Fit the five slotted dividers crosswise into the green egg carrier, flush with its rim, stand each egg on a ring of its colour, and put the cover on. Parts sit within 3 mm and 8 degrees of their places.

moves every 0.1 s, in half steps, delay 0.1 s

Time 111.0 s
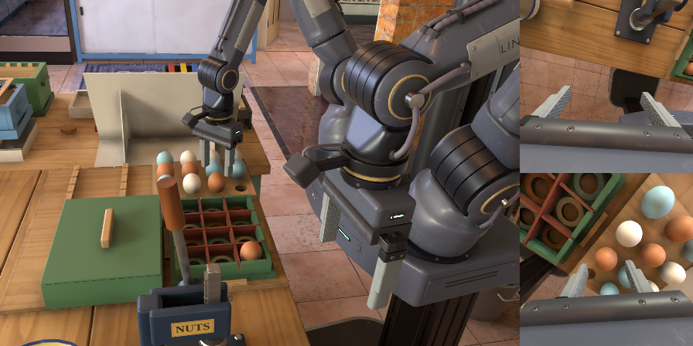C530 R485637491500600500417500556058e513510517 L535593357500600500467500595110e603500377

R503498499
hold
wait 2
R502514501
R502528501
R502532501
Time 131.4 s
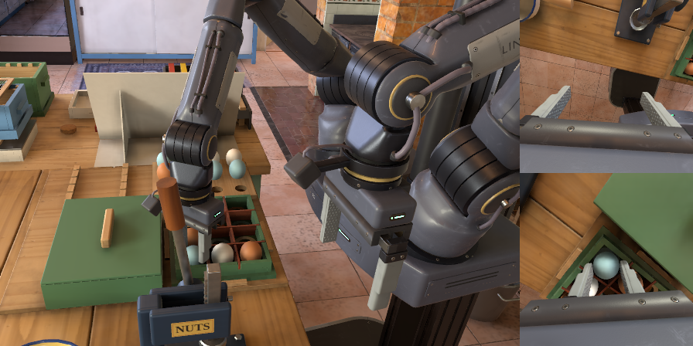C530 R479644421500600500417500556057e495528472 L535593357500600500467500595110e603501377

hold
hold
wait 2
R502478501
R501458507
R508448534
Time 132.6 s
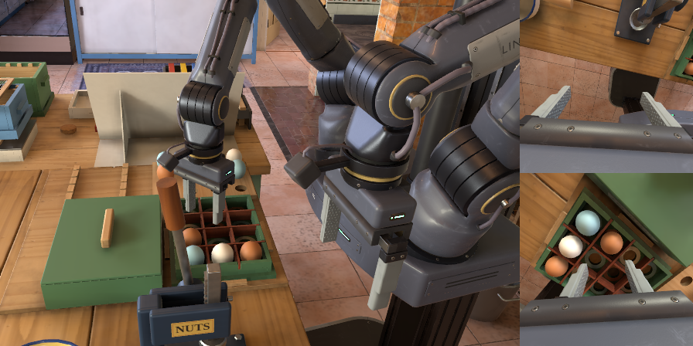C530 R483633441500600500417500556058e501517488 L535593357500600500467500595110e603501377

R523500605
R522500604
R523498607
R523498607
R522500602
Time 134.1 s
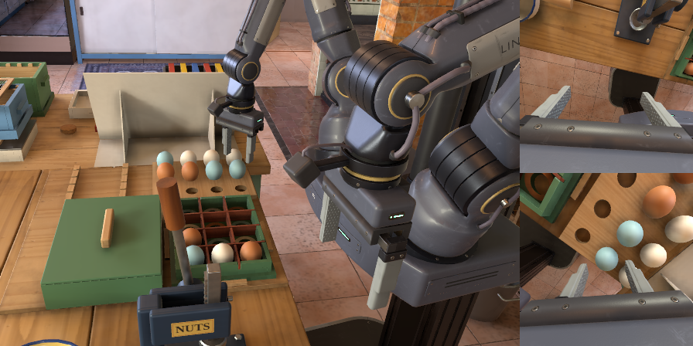C530 R497637508500600500417500556058e524507525 L535593357500600500467500595110e603501377

R502498501
hold
hold
R500512500
R500526500
R500532500
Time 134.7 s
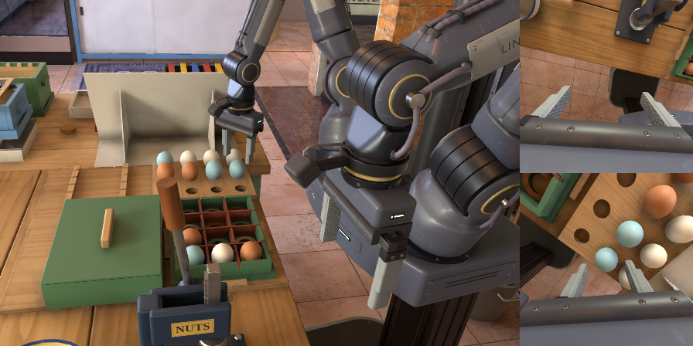C530 R497639508500600500417500556058e523507525 L535592357500600500467500595110e603501377

R503528499499502502500
R503516499
hold
hold
R502498501500498500479
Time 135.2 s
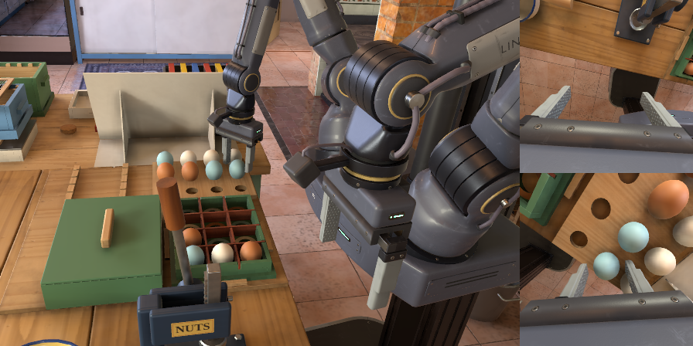C530 R497644508500600500418500557058e516511523 L535592357500600500467500595110e603501377

hold
R502498501500500500500
hold
hold
R502500501
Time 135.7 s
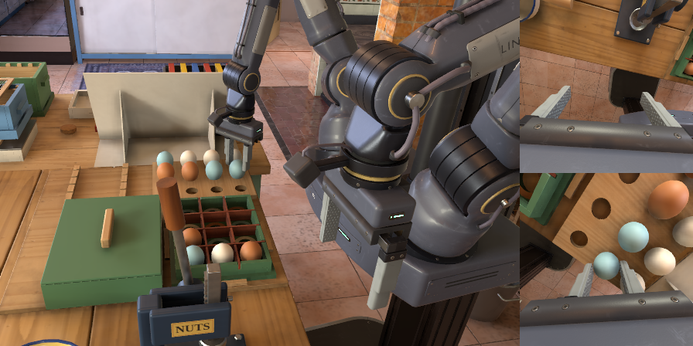C530 R497644508500600500417500556041e516510523 L535593357500600500467500595110e603501377

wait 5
R503500499
hold
hold
R503480499
R502458496
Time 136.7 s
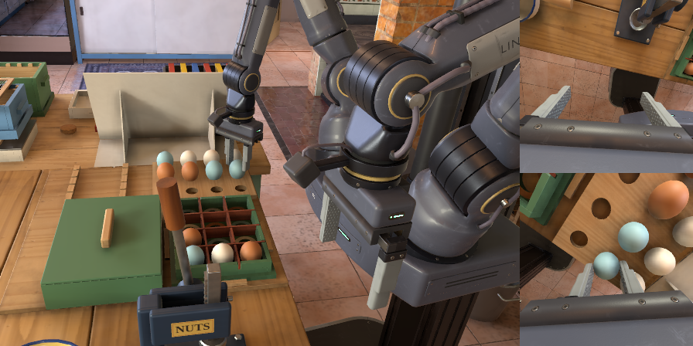C530 R497643508500600500417500556040e516510523 L535593357500600500467500595110e603501377

R500434485
R499424465
R495442433
R493468408
R491488397
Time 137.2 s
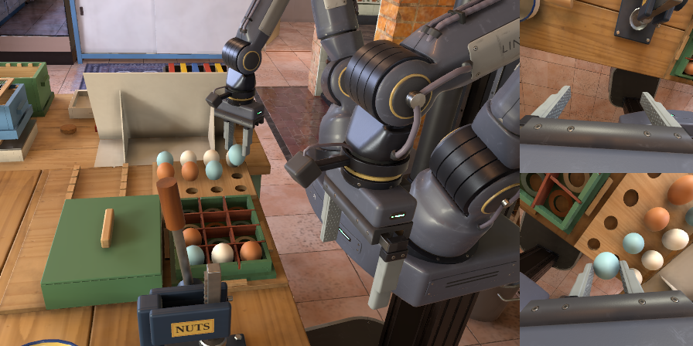C530 R496628498500600500417500556040e531504524 L535592357500600500467500594110e603501377

R491496397e446512469
R492500395
R491500397
R492500395
R492498395
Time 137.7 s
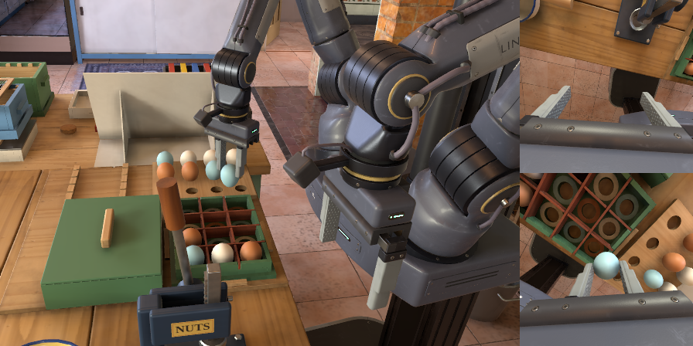C530 R493628470500600500417500556040e518507514 L535593357500600500467500595110e603500377

R492498395
R491500397
R492510404
R494522415
R496532442
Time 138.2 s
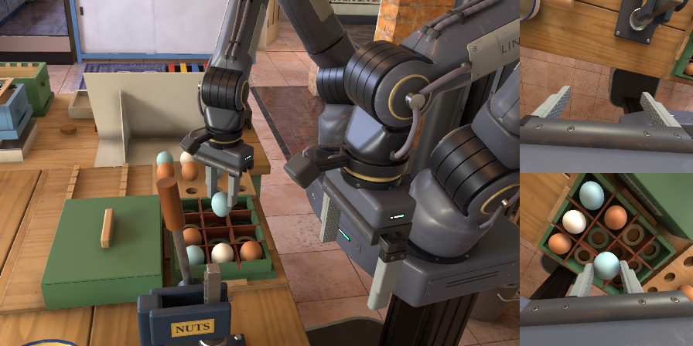C530 R491630441500600501417500556040e505513492 L535593357500600500467500595110e603500377

R497532475
R500520496
hold
hold
hold
hold
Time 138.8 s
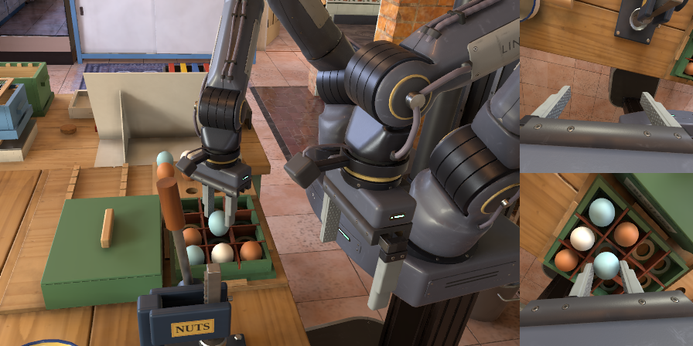C530 R490635438500600500417500556040e502516487 L535593357500600500467500595110e603500377

hold
hold
hold
R501498503
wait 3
R502512501
R502526501
R502536501
R501534503
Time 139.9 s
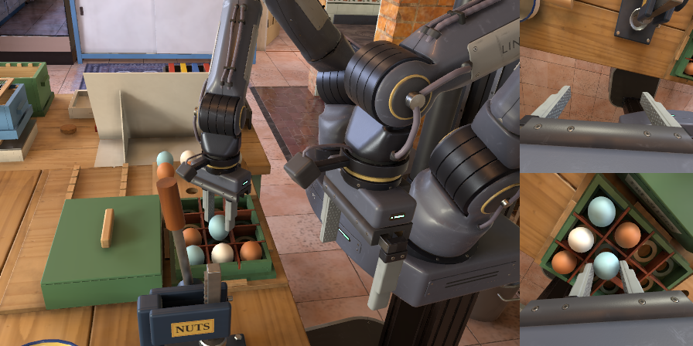C530 R490638438500600500417500556040e501518485 L535593357500600500467500595110e603500377

R501528503
R502520501500500500518
hold
R502502501
hold
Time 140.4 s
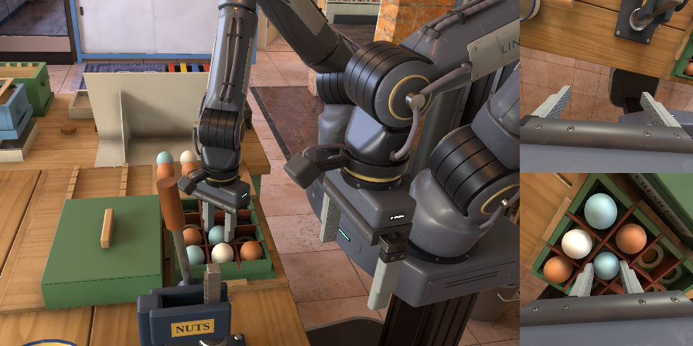C530 R490644438500600500417500556040e498521481 L535593357500600500467500595110e603500377

hold
hold
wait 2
R501478503
R501458509
R497448538
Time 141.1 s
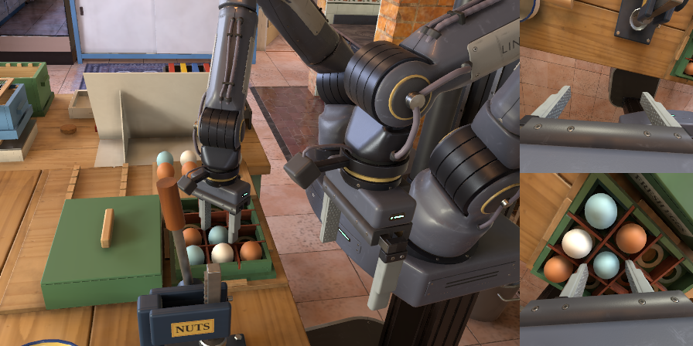C530 R490641438500600500417500556058e500519484 L535593357500600500467500595110e603500377

R493452569
R489468593
R487484603
R488496608
R488500608
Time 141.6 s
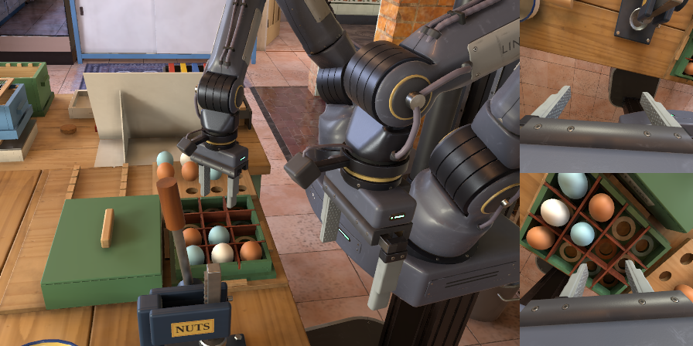C530 R488633456500600500417500556058e506512500 L535593357500600500467500595110e603500377

R488500612
R489498610
R488498606
R488500606
R489504604
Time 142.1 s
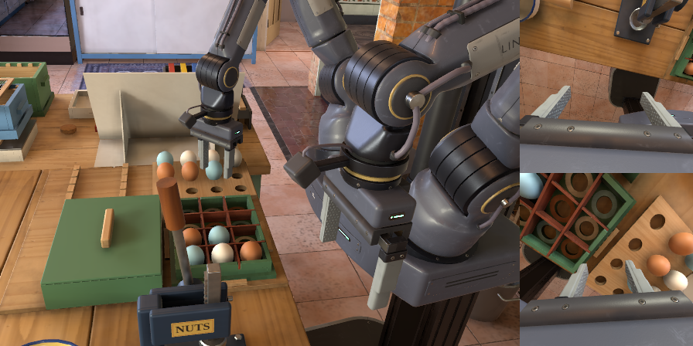C530 R485633484500600500417500556058e514510517 L535592357500600500467500595110e603500377

R490510598
R492516570
R496520540
R499514517
hold
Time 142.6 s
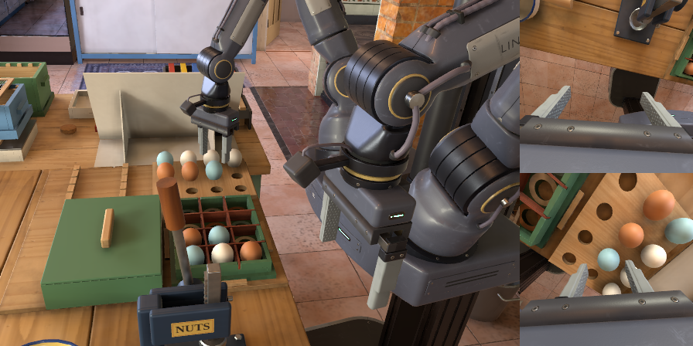C530 R482637505500600500417500556058e516511526 L535592357500600500467500595110e603500377

hold
hold
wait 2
R503498499
hold
hold
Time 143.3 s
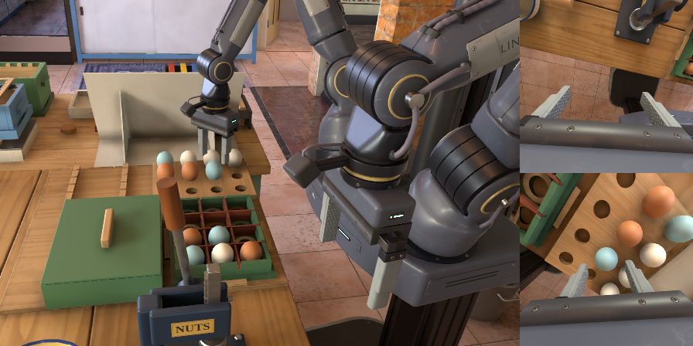C530 R482637505500600500417500556058e516511526 L535593357500600500467500595110e603500377

hold
R503512499
R501526498
R501532498e471520503
R502526501e477518503
R502514501e487510501
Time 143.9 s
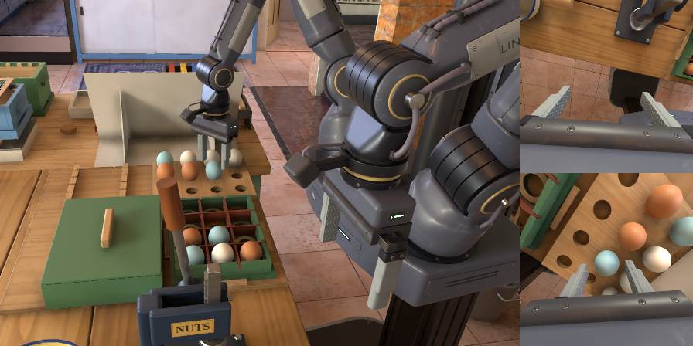C530 R482642505500600500417500556058e512514525 L535593357500600500467500595110e603500377

R502504501e494502498
R502500501
R502500501500500500478
hold
hold
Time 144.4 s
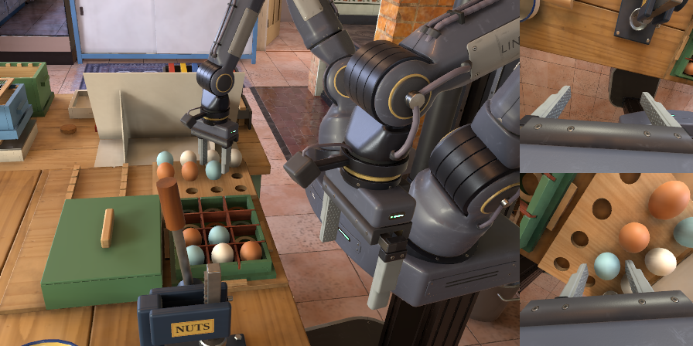C530 R482644505500600500417500556058e510515525 L535592357500600500467500595110e603500377

hold
hold
hold
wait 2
R503476499
R504450495
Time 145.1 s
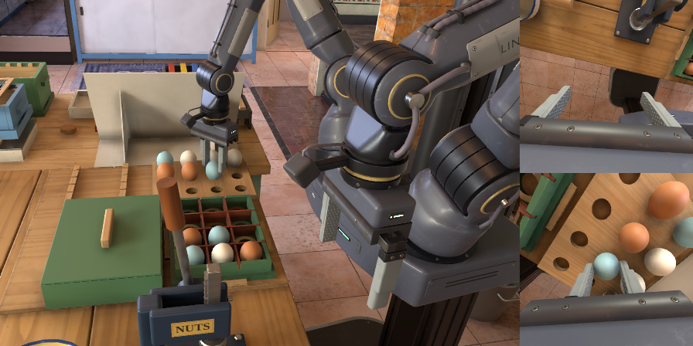C530 R482644505500600500417500556040e510515525 L535592357500600500467500595110e603500377

R510428480
R518422456
R529444425
R537476405
R541494396
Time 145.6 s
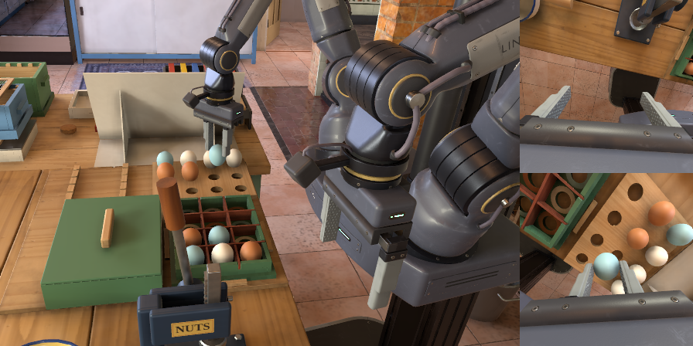C530 R486628496500600500417500556040e523507524 L535592357500600500467500595110e603500377

R542498394
R543498392
R542500394
R540508400
R536520409
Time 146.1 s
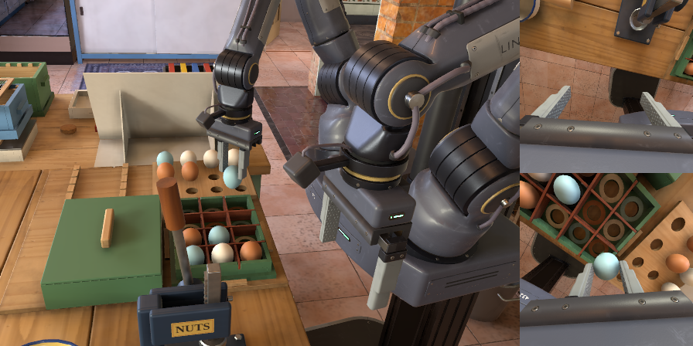C530 R496628468500600501417500556040e516507511 L535593357500600500467500595110e603500377

R526530437
R515534469
R503522493497500501500
hold
R501500503
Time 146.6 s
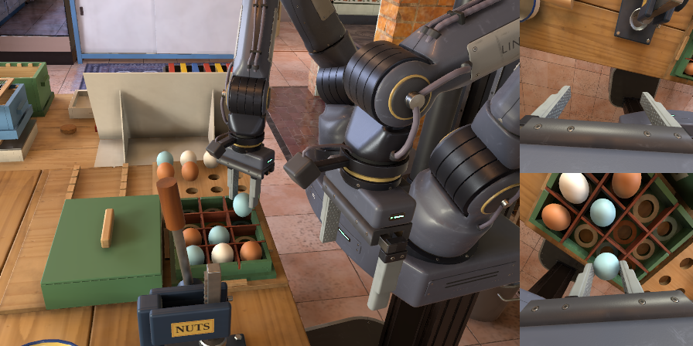C530 R501634454500600500417500556040e508511497 L535593357500600500467500595110e603500377

hold
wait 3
R499498502
hold
hold
hold
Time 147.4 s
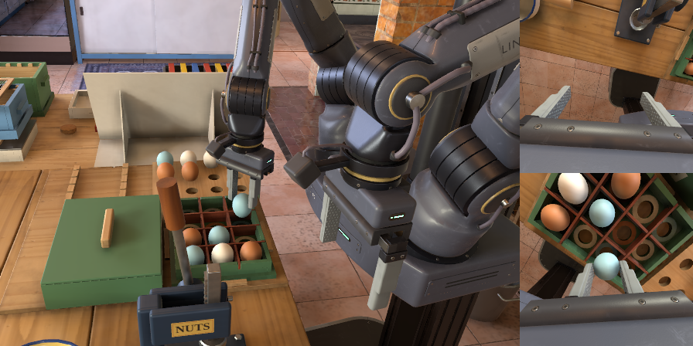C530 R501635454500600500417500556040e508511497 L535593357500600500467500595110e603500377

R502512501
R502526501
R501536503
R501536503e476522475
R502530501
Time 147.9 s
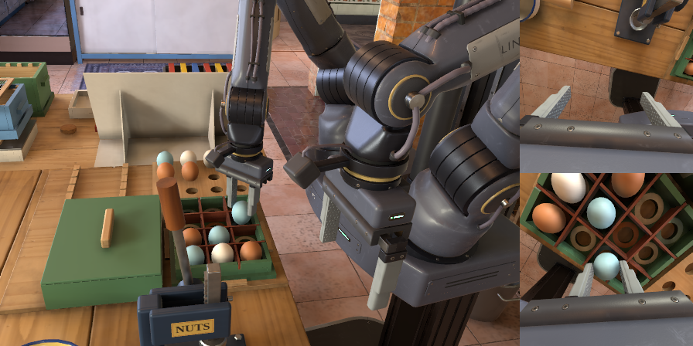C530 R501640454500600500417500556040e505513493 L535593357500600500467500595110e603500377

R502518501500500500518
R502508501
hold
hold
hold
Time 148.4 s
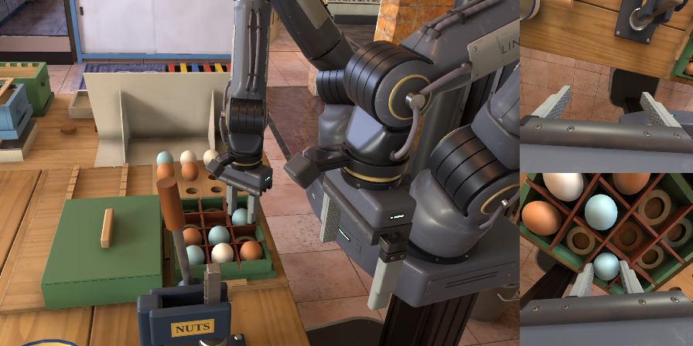C530 R501644454500600500417500556045e502516490 L535593357500600500467500595110e603501377

hold
hold
hold
R501478503
R497456507
R480446533
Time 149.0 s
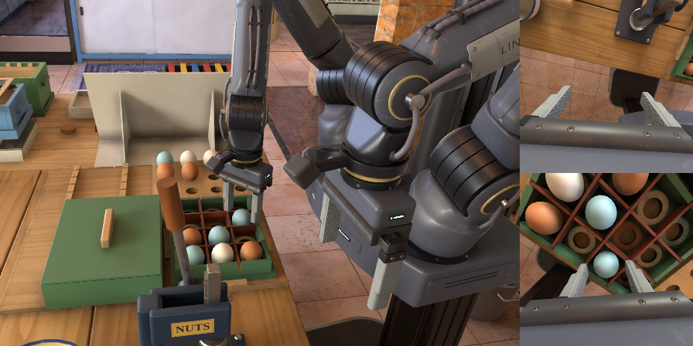C530 R501641454500600500417500556058e503515491 L535593357500600500467500595110e603501377

R459454561
R445470581
R439486589
R439496589
R437498595
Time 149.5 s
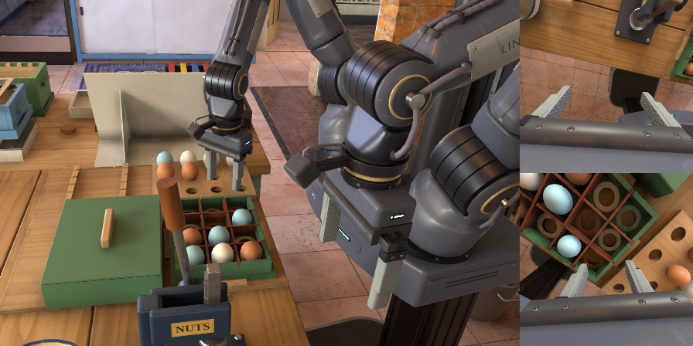C530 R489633472500600500417500556058e510511511 L535593357500600500467500595110e603501377

R437500595
R437500593
R440504588
R444508583
R459516561
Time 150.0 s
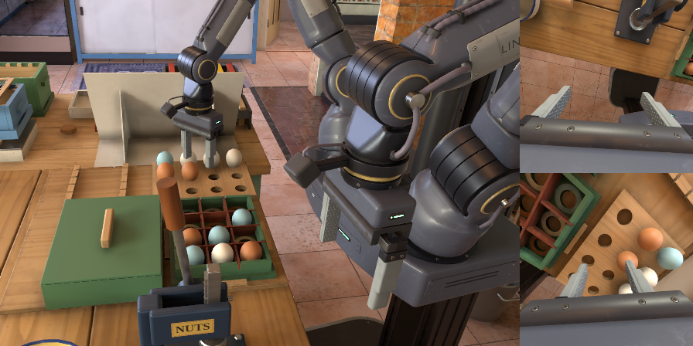C530 R472634496500600500417500556058e512513523 L535593357500600500467500595110e603501377

R477520534
R489514515
hold
hold
hold
hold
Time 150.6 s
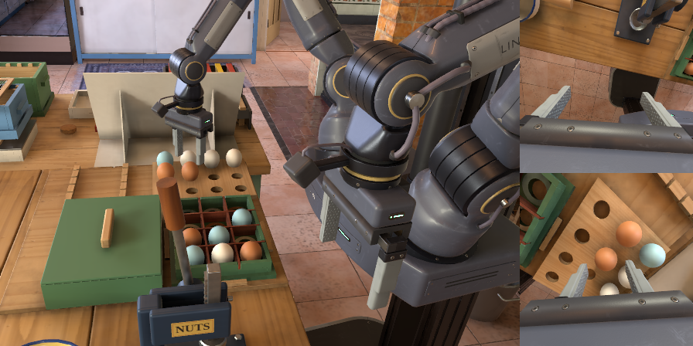C530 R467637503500600500417500556058e509516527 L535592357500600500467500595110e603501377

hold
R503498499
hold
hold
R503500499
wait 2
R502512501
R502526501
R502532501
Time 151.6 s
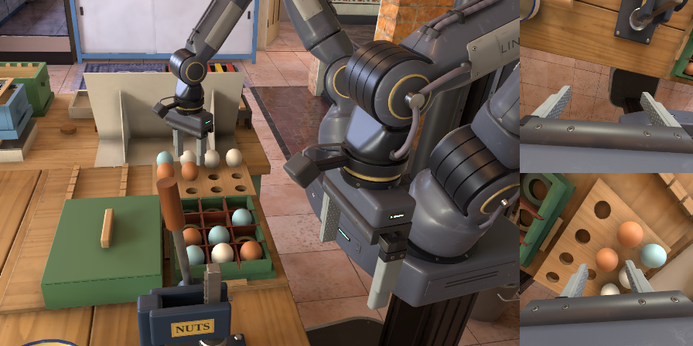C530 R468638502500600500417500556058e508517526 L535592357500600500467500595110e603501377

R500528500
R502516501
R503504499
hold
R502498501500500500478
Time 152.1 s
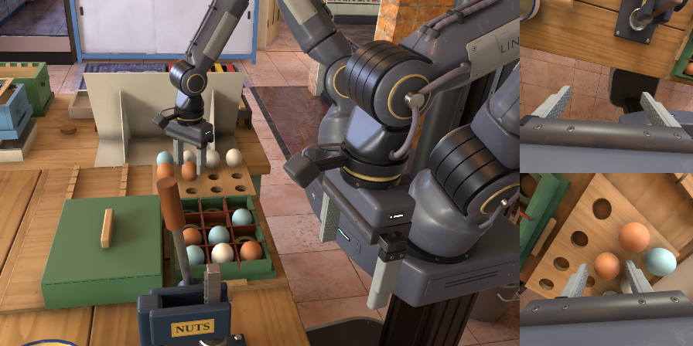C530 R468644502500600500417500556058e504520526 L535592357500600500467500595110e603501377

hold
hold
hold
hold
hold
hold
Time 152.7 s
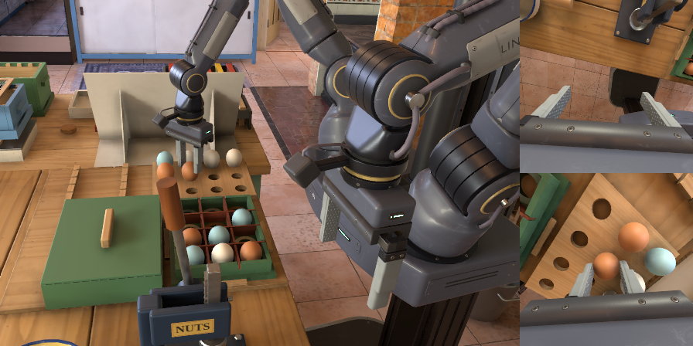C530 R468644502500600500417500556040e504520526 L535592357500600500467500595110e603501377

hold
R503476499
R504452495
R509428478
R518422456
R531442426
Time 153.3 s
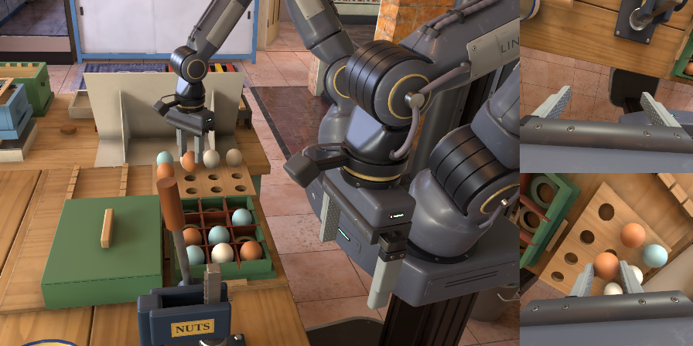C530 R469631498500600500417500556040e513513525 L535592357500600500467500595110e603501377

R540472404e504486474
R543492397
R544498395
R544498395
R546500394
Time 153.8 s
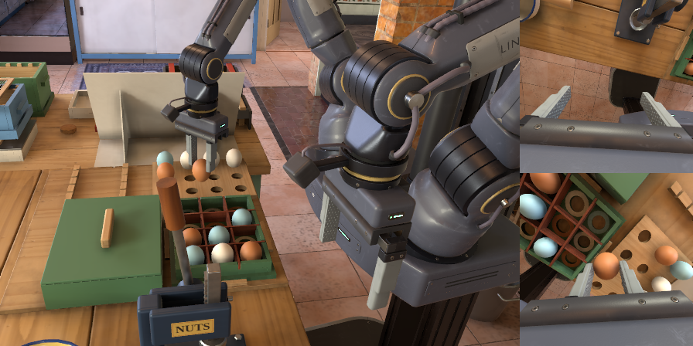C530 R479628474500600500417500556040e512511517 L535593357500600500467500595110e603500377

R542508400
R538520408
R527530435
R514534471
R505522493
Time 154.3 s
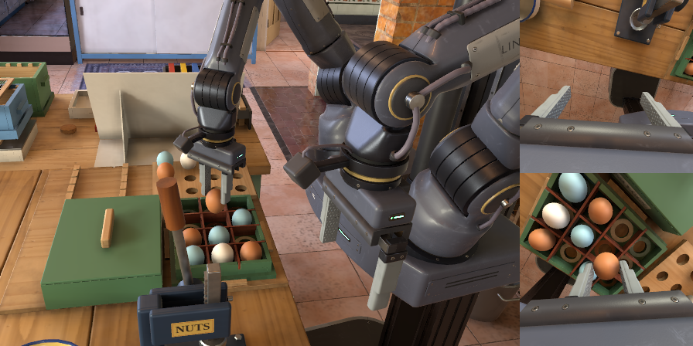C530 R488632452500600500417500556040e504514501 L535593357500600500467500595110e603500377

hold
hold
hold
R502500501
R502502501
R502512501
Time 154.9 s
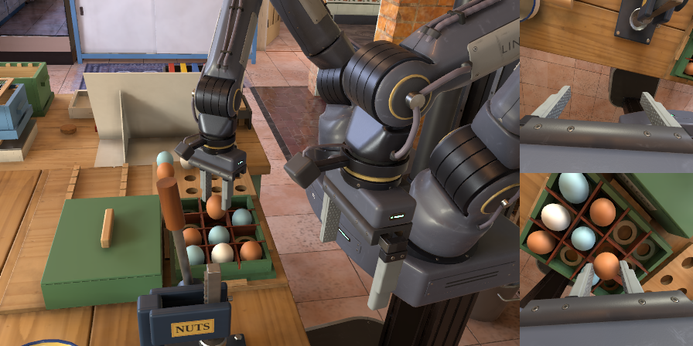C530 R488635451500600500417500556040e502515498 L535593357500600500467500595110e603500377

R501524503
R501534503
R501538503
R502528501
R500518500499500502518
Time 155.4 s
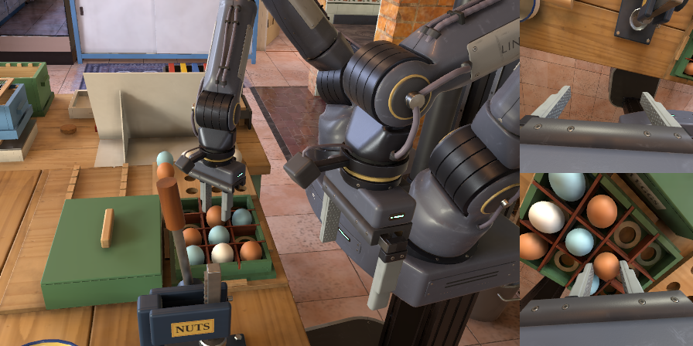C530 R488642451500600500417500556040e499518494 L535593357500600500467500595110e603500377

R502510501
hold
hold
hold
hold
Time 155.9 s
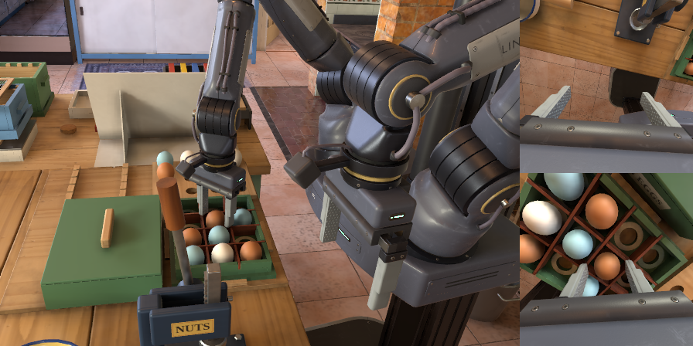C530 R488644451500600500417500556058e498520492 L535593357500600500467500595110e603500377

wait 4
R499498502
hold
hold
hold
R501478503
R499456508
R480448533
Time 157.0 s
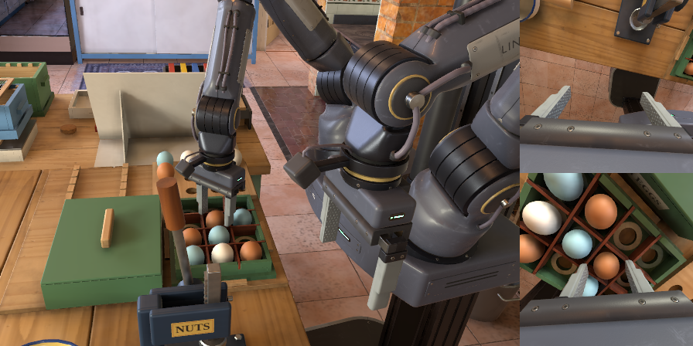C530 R487643451500600500417500556058e498519494 L535593357500600500467500595110e603501377

R458454560
R444470578
R437486589e508504570
R435496594
R433498593
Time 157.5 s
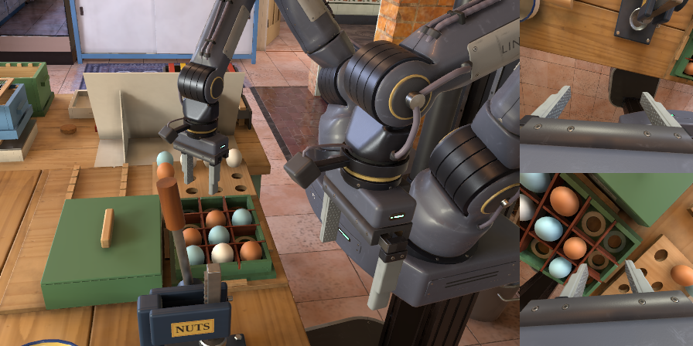C530 R477633467500600500417500556058e504515510 L535593357500600500467500595110e603500377

R436498592
R437500589
R438504587
R441510584
R458516558
